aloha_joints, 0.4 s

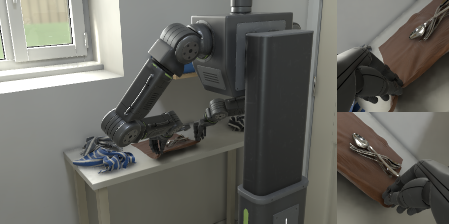R joints 14 35 -62 110 -14 -67 73, 417 -104 844, 14 1 -99, 99 0 14, 0, tips 13 40 104, 19 44 106, 3 41 107, -11 38 102, -23 40 92. L joints 19 37 -71 110 -15 -66 82, 408 94 838, 14 -5 -99, -99 -1 -14, 0, tips 12 -37 105, 18 -45 106, 2 -41 107, -10 -38 102, -23 -40 92. Torso joints 852. Base. Camera -798 792 1420, 82 -50 -29, -53 -85 -3
[0.327, 0.643, -1.233, 1.916, -0.256, -1.148, 1.429, 0.00, 0.012, -0.037, 0.105, 0.018, -0.045, 0.106, 0.002, -0.041, 0.107, -0.010, -0.038, 0.102, -0.023, -0.040, 0.092, 0.244, 0.611, -1.089, 1.922, -0.247, -1.164, 1.272, 0.00, 0.013, 0.040, 0.104, 0.019, 0.044, 0.106, 0.003, 0.041, 0.107, -0.011, 0.038, 0.102, -0.023, 0.040, 0.092, 0.852, 0.000, 0.000, 0.000]

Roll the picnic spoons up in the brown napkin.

[0.306, 0.646, -1.238, 1.903, -0.284, -1.137, 1.446, 0.00, 0.018, -0.077, 0.082, 0.016, -0.021, 0.094, 0.004, -0.028, 0.099, -0.010, -0.039, 0.102, -0.023, -0.040, 0.092, 0.215, 0.646, -1.113, 1.925, -0.290, -1.142, 1.323, 0.00, 0.018, 0.077, 0.081, 0.015, 0.020, 0.093, 0.005, 0.028, 0.099, -0.011, 0.038, 0.102, -0.023, 0.040, 0.092, 0.851, 0.000, 0.000, 0.000]
